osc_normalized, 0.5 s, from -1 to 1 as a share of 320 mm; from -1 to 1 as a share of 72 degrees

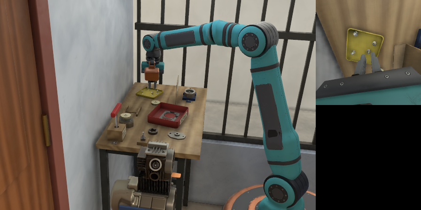R 613 -509 53, 0 0 -100, -100 3 0, 16. Base. Camera 590 1138 712, 0 -91 -42, -100 -1 3

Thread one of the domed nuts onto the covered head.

[-0.001, 0.004, 0.001, 0.000, 0.000, 0.000, 0.71, 0.000, 0.000, 0.000]
